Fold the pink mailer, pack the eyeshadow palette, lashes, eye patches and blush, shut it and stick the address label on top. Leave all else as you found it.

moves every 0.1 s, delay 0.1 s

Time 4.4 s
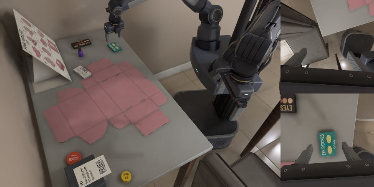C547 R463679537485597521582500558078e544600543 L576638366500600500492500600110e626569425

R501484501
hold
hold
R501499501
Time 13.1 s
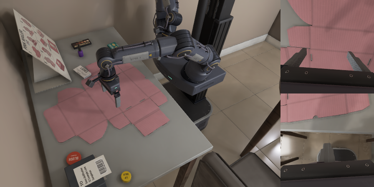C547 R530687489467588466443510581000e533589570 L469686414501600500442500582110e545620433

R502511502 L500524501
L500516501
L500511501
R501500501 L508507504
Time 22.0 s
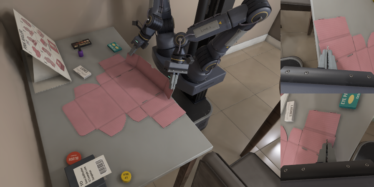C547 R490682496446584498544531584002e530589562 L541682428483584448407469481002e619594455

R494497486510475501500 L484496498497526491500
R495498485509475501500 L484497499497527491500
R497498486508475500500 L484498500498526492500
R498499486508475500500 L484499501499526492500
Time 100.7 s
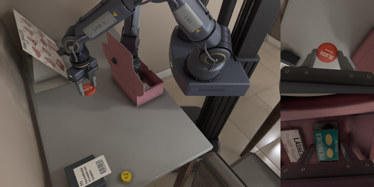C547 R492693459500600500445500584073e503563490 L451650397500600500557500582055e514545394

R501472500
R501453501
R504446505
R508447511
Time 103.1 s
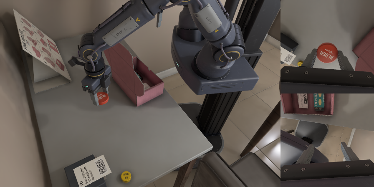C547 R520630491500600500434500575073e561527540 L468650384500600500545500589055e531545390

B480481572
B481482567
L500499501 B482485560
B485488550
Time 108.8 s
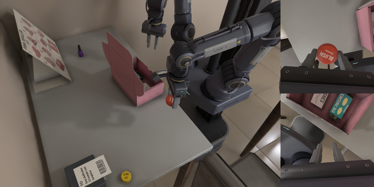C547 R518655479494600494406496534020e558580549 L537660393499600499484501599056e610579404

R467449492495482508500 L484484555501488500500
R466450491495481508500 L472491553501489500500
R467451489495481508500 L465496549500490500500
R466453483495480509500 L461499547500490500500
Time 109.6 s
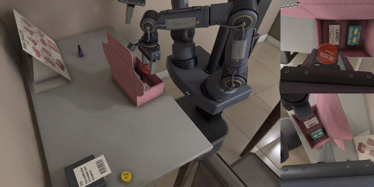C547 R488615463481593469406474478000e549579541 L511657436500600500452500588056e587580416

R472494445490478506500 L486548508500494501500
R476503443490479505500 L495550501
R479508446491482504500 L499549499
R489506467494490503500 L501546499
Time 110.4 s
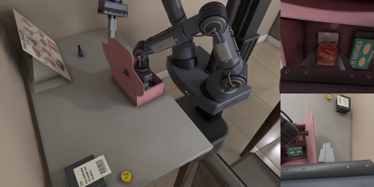C547 R474615435488585448423459450000e530583524 L505693440500600500445500584056e567588423

hold
L501500499
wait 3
R502499499
hold
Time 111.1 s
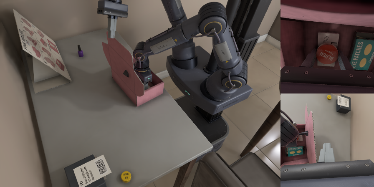C547 R474615435489585448423459450000e529583524 L505694439500600500445500584056e566589423

hold
hold
L501500500500500500517
hold
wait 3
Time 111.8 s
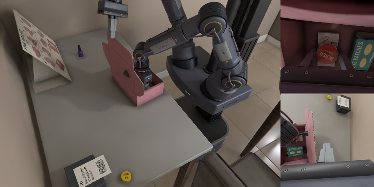C547 R474615434489585448423459450000e529583524 L505694439500600500445500584067e566589423

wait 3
L501498500
L501496500
L500483500
L500463500
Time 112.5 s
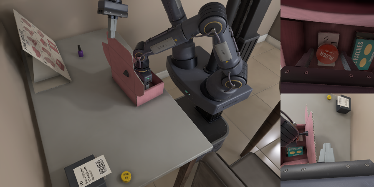C547 R474615434489585448423459450000e529583524 L505693439500600500445500584073e567588423

L503450500500500500462
L505446499
L508450497500506501500
R501500499 L513455496500515503500
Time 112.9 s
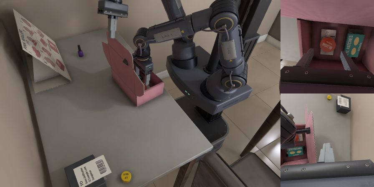C547 R474615434489585448423459450000e529583524 L506674439500600500445500584073e576583421

L517458493499521504500
L521460491499524505500
L522463490499526505500
L522464489499526505500
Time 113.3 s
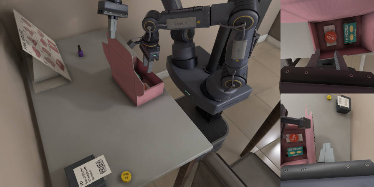C547 R474615434489585448423459450000e529584524 L513655436493600500471498596035e590579415

L519469485500525505500
L516476479500525505500
L512483473501525504500
L509489465501526504500
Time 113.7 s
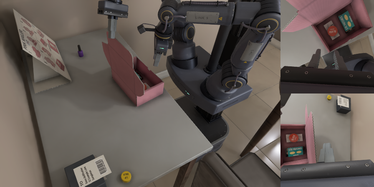C547 R474615434489585448423459450000e529584523 L522640428485599505516498599035e608578407

L503495462502526505500
L497497462502526505500
L489498466502526504500
L481498469503527504500
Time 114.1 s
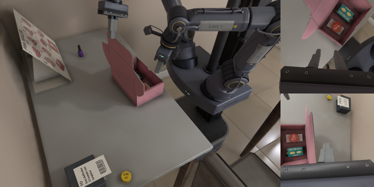C547 R474615434489585448423459450000e529584523 L522638413482598513548497588035e611579404

L474498473504526504500
L467498476504526504500
L473498484502520503500
L487499493501509501500
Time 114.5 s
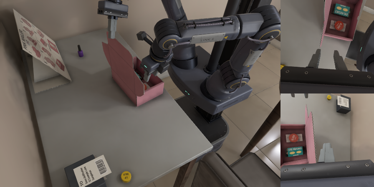C547 R474615434489585448423459450000e529583523 L511637401485595526579496561035e597582400

hold
hold
hold
hold
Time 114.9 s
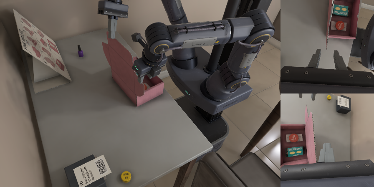C547 R474615434489585448423459450000e529583524 L507637399486595528584496555035e592583399

hold
R501499502
hold
hold
R500500500
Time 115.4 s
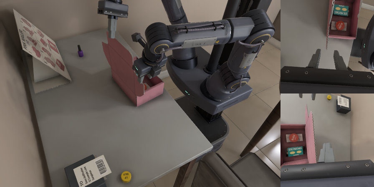C547 R474615434489585448423459450000e529583524 L507637399486595528583496555035e592583399

hold
L501499500
R501499501 L501499500500501500500
L500499499
R501499501500501500500
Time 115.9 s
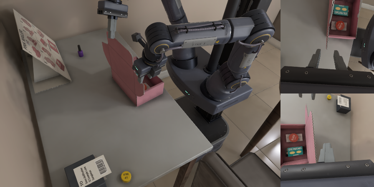C547 R474615434489585448423459450000e529584524 L507637399486595528584496554035e592583399

hold
hold
R502508501 L498513504499501501500
R504516502 L496527508e496500503
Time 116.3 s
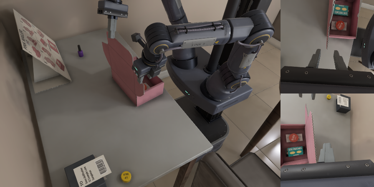C547 R474615434488585448423459451000e530583524 L507638398486595528584496554035e591583398

R504519503 L496532510
R503517503 L497528510500500500465
R502511501 L498521507
L499510503
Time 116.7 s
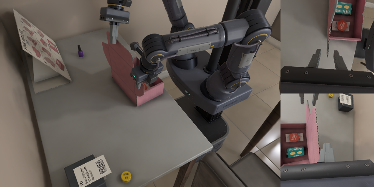C547 R475623435488585448423459451000e531583526 L505650402486595528584496553035e590584399

L500503501
R503499502
R510500507
R518500512
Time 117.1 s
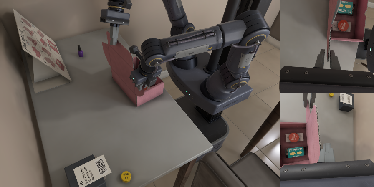C547 R476624435488585448423459451000e531583527 L504653403486595528584497554006e589584399

R522503514
R523507514
R522513514
R518518513 L501499500
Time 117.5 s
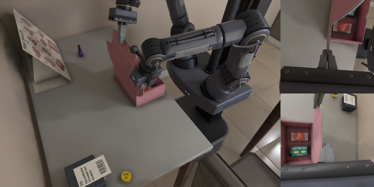C547 R484625440488584448423459451000e538581534 L504653403486595527585497553002e589584399

R513523510
R509527508
R505525505
R502523503
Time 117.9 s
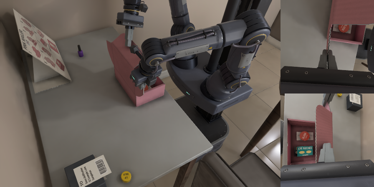C547 R491634444488584447423459451000e544580539 L504653403486595527584497553002e589584399

R499520502
R497513504
R491492518504500498500
R484473535507501495535 L502499500500500501500
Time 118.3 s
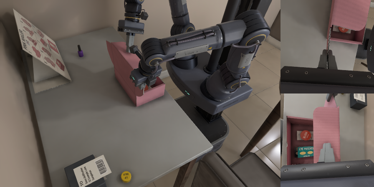C547 R491640445488584448423459451000e544580538 L504653403486595527584497553002e589584399

R480472548507501494500 L505499502498500504500
R479483554507501494500 L508500505495500508500
R472493553507500493500 L509500506494500510500
R464504547508500493500 L509500506494500509500
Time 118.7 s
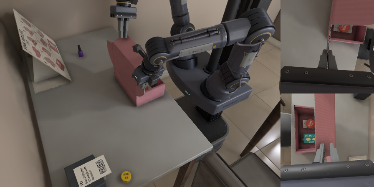C547 R483630464495590456419470449020e545580541 L506653404480595524584504553002e594582400

R456518534508501493500 L505499504496500505500
R457525521506501494500
R472518510504500497500
R491506504
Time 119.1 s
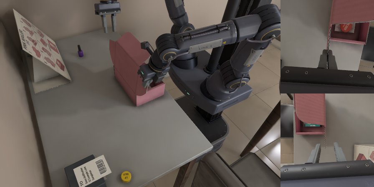C547 R465636479505594465417485447035e532584536 L508653405472594519584514553002e601581401

hold
hold
hold
hold
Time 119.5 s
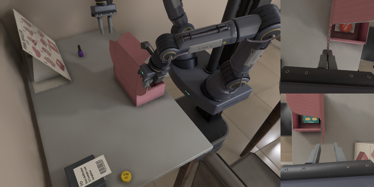C547 R463638480505594467417486446035e530585535 L508653405472594519584514553002e601581401

R501499499 L501500499
hold
hold
hold
R510508501500506500500
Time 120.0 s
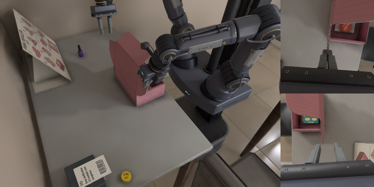C547 R463638480505594467417486446035e530585535 L508653405472594520584514553002e601581401

R518519501499511500500
R515527496499508500500
R506531491500502500465
R502523492
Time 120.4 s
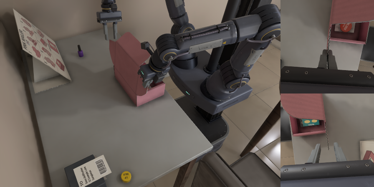C547 R468647479502594466411486456035e535583537 L508653405472594519584514553002e601581401

R501511496500500500500
hold
hold
hold
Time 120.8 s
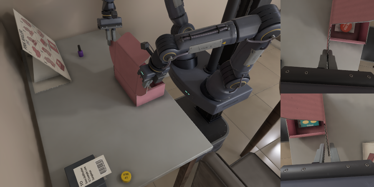C547 R468652477502594466412486456007e533584537 L508653405472594520584514553002e601581401

R502500501500502500500 L501500500500498501500
R506500502498511499500 L506501503501488501500
R510501504497521499500 L511501507503477502500
R513501503496525499500 L512501509503474502500
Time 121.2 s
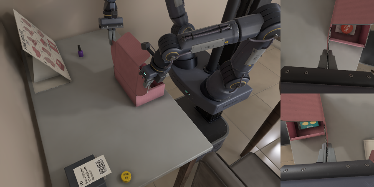C547 R469652478499594465407486466002e535583537 L510653406469593517576514563002e603580401

R513501503497526498500 L510501509504474502500
R513501501497526498500 L508501510504474501500
R512501500497526498500 L506501510503474502500
R513501499497526498500 L506501511503474502500
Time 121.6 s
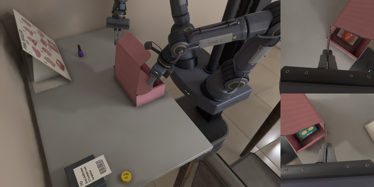C547 R475653478485592463401488511002e548580542 L514654411460591506540512591002e612579404

R513501498497525498500 L504500512504475501500
R513501497497526498500 L503500512504475501500
R512501496497526498500 L502500512504474501500
R511500494497526498500 L501500513504474502500
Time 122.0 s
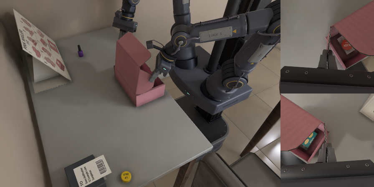C547 R480654477474590466411491545002e553580545 L515655415457590496507508599002e614578405

R511500493497525498500 L500500512504475501500
R511500492496526498500 L499500512504474502500
R510501492496525498500 L498500512503474502500
R510502491495526500500 L498501513503474504500
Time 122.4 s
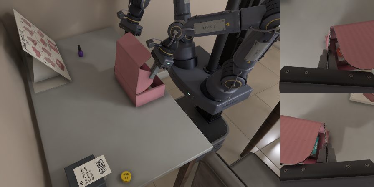C547 R484654474465590474435497576002e555580546 L514655420459590484468503595002e610577408

R511503491494524501540 L498502512502476505500
R509503488495515501540 L499501509500484503500
R507503486498505500540
R505502487500502499540
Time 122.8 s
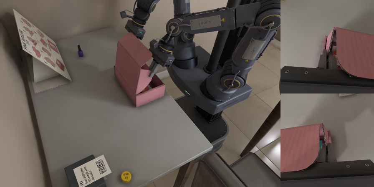C547 R487655471458587475457505590004e555580546 L514656423458588477444495583004e607577411

R505502491502501500534
L499500505498499498500
hold
hold
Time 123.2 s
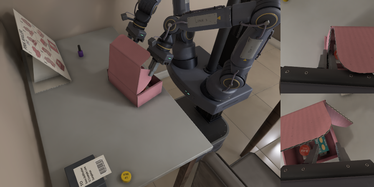C547 R488655468458588476458504591045e553580545 L513655424461588473443500582002e605577413

hold
hold
hold
R501499501
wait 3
R504498496498495498500
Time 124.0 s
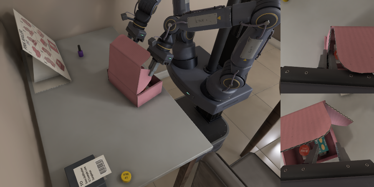C547 R488655468458588477458504591045e553580545 L513655424460588473443500583002e605577413

R507498492496490496500
R508498495496482497500
R507498502496474499500
R506499506497469501500
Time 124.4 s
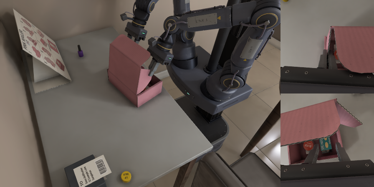C547 R490655466468588465440510580045e554580546 L513655424460588473444500583002e605577413

R505500508497467502500
R505501509498465505500 L502501501501500502500
R506503510499463508500 L503503502500500504500
R508506512500463510500 L506506504497500508500
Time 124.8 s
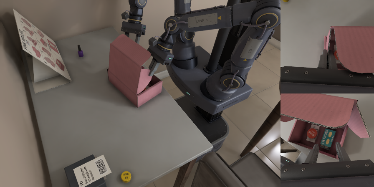C547 R492655470486585450409508540045e557580547 L514656424459587472443500582002e605577413

R510510513501464510500 L508509505495500512500
R511513513503467509500 L510512506494500514500
R510515513503470508500 L511514506493500516500
R509515511503475506500 L511516506492500516500
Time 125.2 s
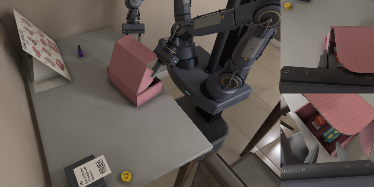C547 R496660476501586448401494488045e556580546 L517660426444574463443498582002e608576414

R508515510503478504500 L511519506492500515500
R506514507503483501500 L510524504493501514500
R504512505502488499500 L509526504495501511500e478500531
R503507503501492500500 L508522502497500506500
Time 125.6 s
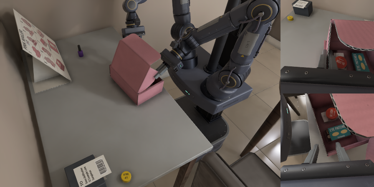C547 R499667479513588454409492459045e551580544 L520663428427553456445494583002e605575421

R501500502501497500500
R496483509504499499500 L504515500
R491463518508499499525
R495451514510499499500
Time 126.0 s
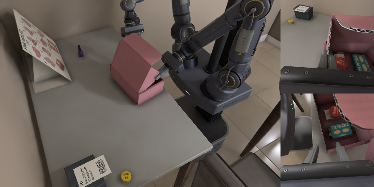C547 R498663483516589458412494454045e550580543 L520665429424546454445494583002e602575427

R502447502510499499500
R509453485510499498500
R514462469511499498500
R518476457511498498500
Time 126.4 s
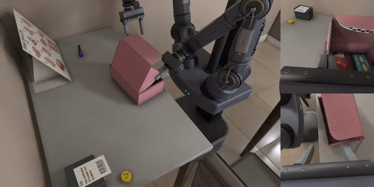C547 R500642481519594473412503452070e552580544 L521665429424546453445494583002e602575427

R520489450510498498500
R523507449509498498500
R524522454510497498500
R517519471
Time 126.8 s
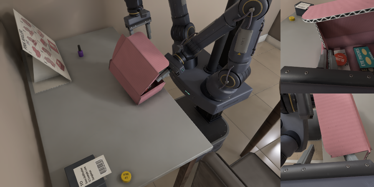C547 R508640462521597488413513452070e542580534 L522668429425548454445493583000e601576428

R508509488502499499500
hold
hold
R500498501500501500500 L504497500500501499500
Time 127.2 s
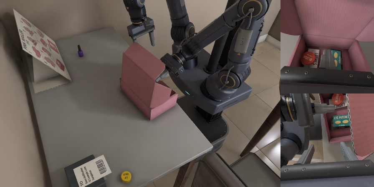C547 R511644457522597492414516452070e538580528 L521668429426550455445494583000e601575428

R497493507498506502500 L517487496500504495500
R494487513495510504500 L532476491500508491535
R492484513495512504500 L537471487501511489500
R490483511495513504465 L534470484501512488500
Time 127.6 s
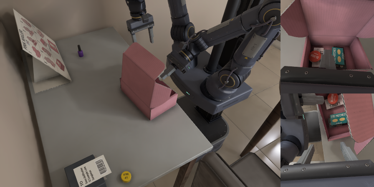C547 R508640461518597486409511461070e541580532 L530661426427557461452499588000e614576415

R488483509495513504500 L528469479500511487500
R487483508495512504500 L524468476500511487500
R486482504495512504500 L519468472501511487500e537537465
R486481501494513504500 L514467470500511488500e523529474
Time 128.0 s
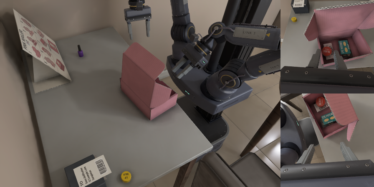C547 R503632464508597476402503479062e547579539 L542647416433570475469505595035e642591389

R484480498494513504500 L508464470500511487500e510516485
R484480497495512504500 L501463472500510487500e497502496
R482480495495513504500 L493461474500511487500e486489504
R482480494495513504500 L487461478500511487500e477478513
